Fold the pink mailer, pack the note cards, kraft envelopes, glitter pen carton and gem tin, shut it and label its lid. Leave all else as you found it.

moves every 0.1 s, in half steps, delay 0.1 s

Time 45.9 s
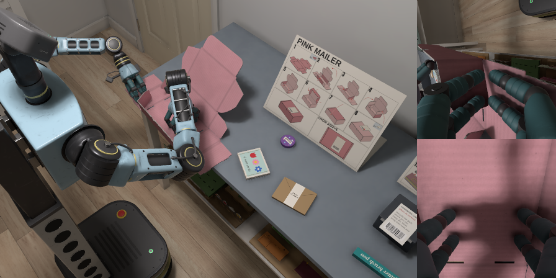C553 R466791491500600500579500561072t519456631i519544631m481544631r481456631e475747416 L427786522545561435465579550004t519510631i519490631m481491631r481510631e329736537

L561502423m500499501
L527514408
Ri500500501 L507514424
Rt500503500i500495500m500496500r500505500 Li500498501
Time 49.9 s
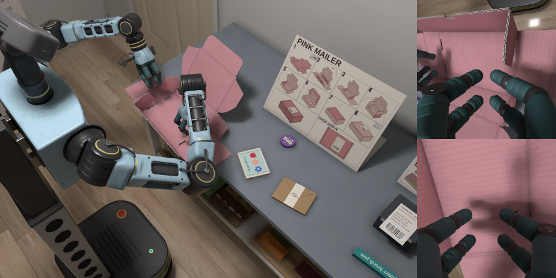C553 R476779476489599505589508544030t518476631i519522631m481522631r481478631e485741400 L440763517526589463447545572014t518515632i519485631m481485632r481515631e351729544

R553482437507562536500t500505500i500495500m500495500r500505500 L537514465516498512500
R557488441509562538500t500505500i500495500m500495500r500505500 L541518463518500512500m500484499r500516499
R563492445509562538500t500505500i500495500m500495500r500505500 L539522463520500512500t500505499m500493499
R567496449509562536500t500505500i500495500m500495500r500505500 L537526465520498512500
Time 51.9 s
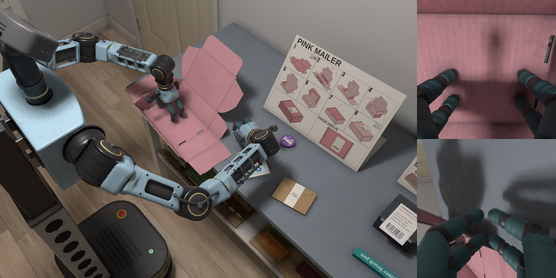C553 R519785477468561573524579444004t518490631i519510631m481510631r481490631e481748384 L454790506500600500439500580072t518545631i519457631m481456631r481545631e382734533

R457518565 Lt500499501r500499501
R465510545
R478504528 Lt500498501i500498501
hold
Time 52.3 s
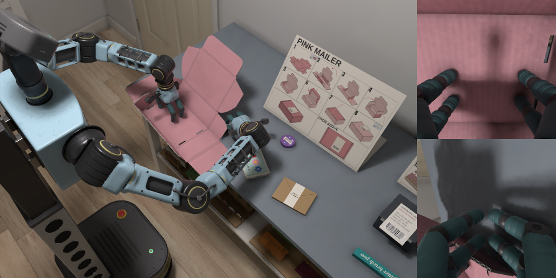C553 R513788487468561572525579444004t518490631i519510631m481510631r481490631e479750390 L454790506500600500439500580072t518545631i519457631m481456631r481545631e382734533

Lr500498501
Lm500499501
Lt501498501
Lr500499500
hold
Li500498501m500499500r500499500
R500500502
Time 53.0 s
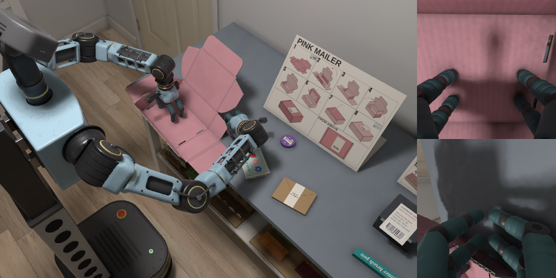C553 R512788488468561573525579444004t518490631i519510631m481510631r481490631e479751391 L454790507500600500440500580072t519544631i519456631m481456631r481544631e382734533

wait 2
Lt500499500i500498500
hold
Lr500499500
R496500498
R480500480
R461500459e491508436
R443498445 Lr500499500
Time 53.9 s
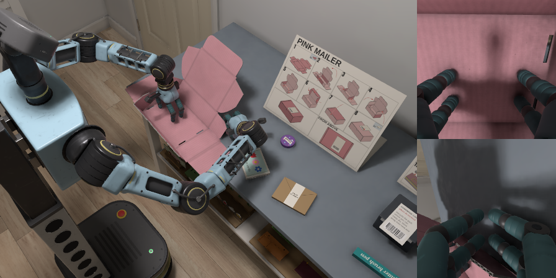C553 R511788486469561573525579444004t518490631i519510631m481510631r481490631e479751389 L454790507500600500440500580072t519544631i519456631m481456631r481544631e382734533

R431494443
R427488447
R423482455 Lt500498500i500497501
R417480465
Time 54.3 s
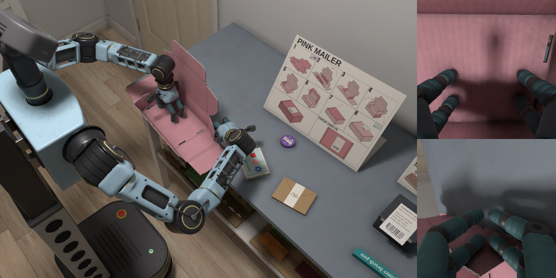C553 R499786476469562573525579444004t518490631i519510631m481510631r481490631e475752372 L454790507500600500440500580072t519544631i519456631m481456631r481544631e382734533

R412480477
R412486495
R416492513
R433502539
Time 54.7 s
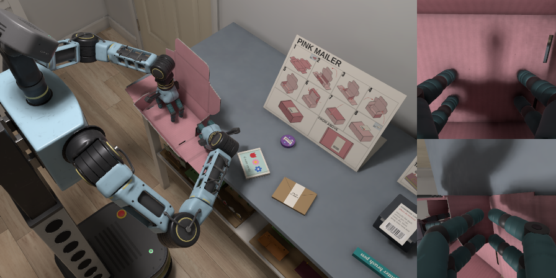C553 R486784474469562573525579444004t518490631i519510631m481510631r481491631e473751365 L454790507500600500440500580072t519544631i519456631m481456631r481544631e382734533

R453512561
R479520578 Lt500499501
R497524574 Lm500500501
R512508528 Lm500500501r500499501
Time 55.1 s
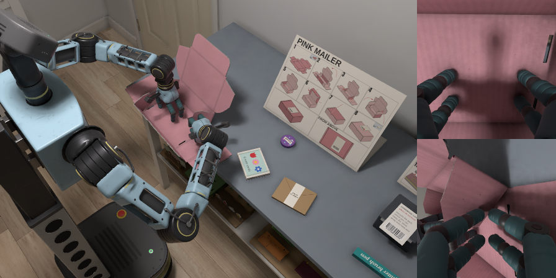C553 R480786485468561573525579444003t518490631i519510631m481510631r481490631e472755373 L454790507500600500440500580072t519544631i519456631m481456631r481544631e382734533

R524488472 Lm500501500
R541482429 Lm500500499
R553488411 Lm500501500
R560496407500494500500 Li500497500
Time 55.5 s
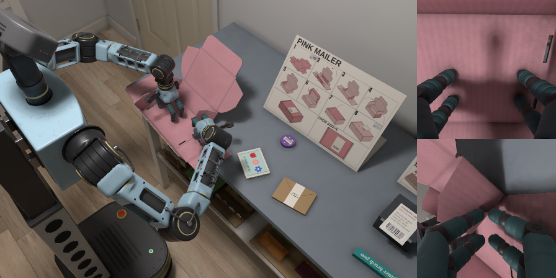C553 R484785479469561573525579444004t518490631i519510631m481510631r481490631e472754370 L454790507500600500440500580072t519544631i519456631m481456631r481544631e382734533

R558500407500488500500
R532502404498484500500
R502504402498482500500
R470504403500480500500 Lm500499500
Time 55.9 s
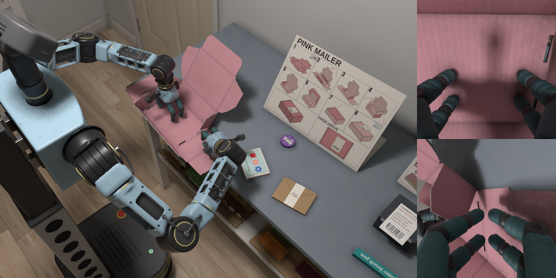C553 R492785464465561571528579445004t518490631i519510631m481510631r481490631e472749361 L454790507500600500440500580072t519544631i519456631m481456631r481544631e382734533

R448506405500480500500 Lr500499500
R431506413500478500500
R421506419498478500500e479438432
R413506427498478502500e481436440
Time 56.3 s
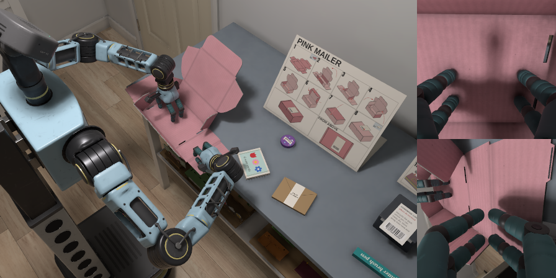C553 R483786448458562566534579449004t518490631i519510631m481510631r481490631e469742348 L454790507500600500439500580072t519544631i519456631m481456631r481544631e382734533

R407508436500480502500
R401508450500484502500
R400508468
R416508511 Lt501498500
